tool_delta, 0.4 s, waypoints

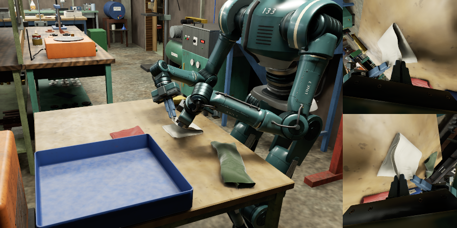R 11 460 1146, 28 74 -61, 86 -48 -19, 3. L 47 461 1069, -26 74 62, -44 48 -76, 3. Base. Camera 518, 1 37 93, 100 -2 0

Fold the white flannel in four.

R500491505497503505501 L500508507503503497501 B500500500
